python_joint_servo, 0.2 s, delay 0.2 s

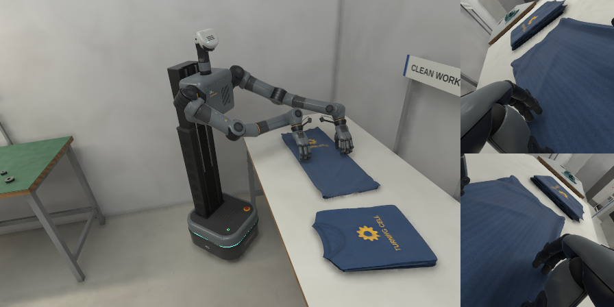R joints 53 -10 -60 56 8 -101 110, 575 111 840, 0 0 -100, 70 -71 0, 53, tips 17 12 123, 27 81 124, 6 81 125, -16 81 121. L joints 50 32 -27 50 69 -61 -41, 729 250 835, 0 1 -100, -69 72 1, 52, tips 17 -13 124, 27 -81 125, 6 -81 124, -16 -81 121. Torso joints 661. Base. Camera 1068 -1135 1655, -54 67 -51, 81 58 -11
right.servo_j([0.932, -0.169, -1.052, 0.977, 0.131, -1.767, 1.924])
right.gripper.move(0.053)
right.move_thumb(0.017, 0.012, 0.123)
right.move_index(0.027, 0.081, 0.124)
right.move_middle(0.006, 0.081, 0.125)
right.move_ring(-0.016, 0.081, 0.121)
left.servo_j([0.871, 0.550, -0.477, 0.873, 1.213, -1.064, -0.720])
left.gripper.move(0.052)
left.move_thumb(0.017, -0.013, 0.124)
left.move_index(0.027, -0.081, 0.125)
left.move_middle(0.006, -0.081, 0.124)
left.move_ring(-0.016, -0.081, 0.121)
torso.move(0.661)
base.move(0.000, 0.000, 0.000)

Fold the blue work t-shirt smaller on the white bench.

right.servo_j([0.964, -0.145, -1.121, 0.976, 0.217, -1.749, 1.971])
right.move_middle(0.006, 0.082, 0.124)
right.move_ring(-0.016, 0.081, 0.120)
left.servo_j([0.863, 0.543, -0.475, 0.866, 1.217, -1.053, -0.727])
left.move_ring(-0.016, -0.082, 0.121)
